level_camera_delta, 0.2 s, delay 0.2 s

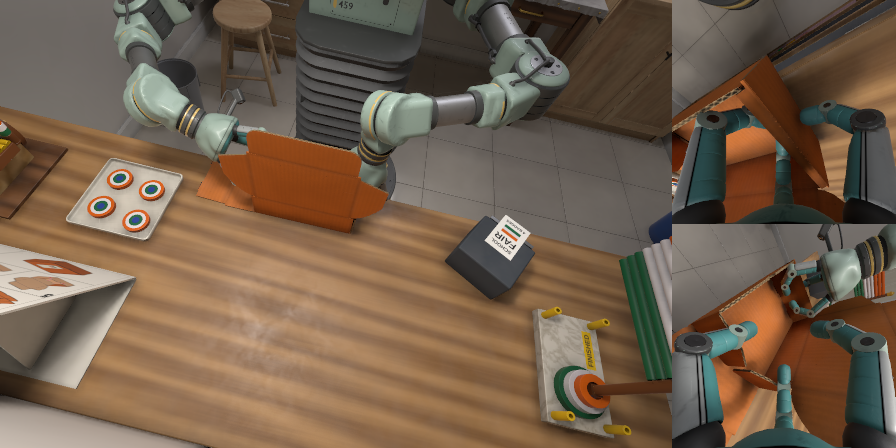R -76 547 440, 89 41 -21, 4 -51 -86, 67, tips 0 -42 144, 36 21 144, -36 21 145. L 96 609 407, -13 99 -3, 97 12 -20, 26, tips 0 28 133, 16 -10 133, -15 -9 134. Base. Camera 633, 9 87 49, 99 -11 0

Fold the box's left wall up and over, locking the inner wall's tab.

R500517501502500499514t500493501i500500500m484495499 L502503498501500503494t500500500i493505499m499501499 B500500500
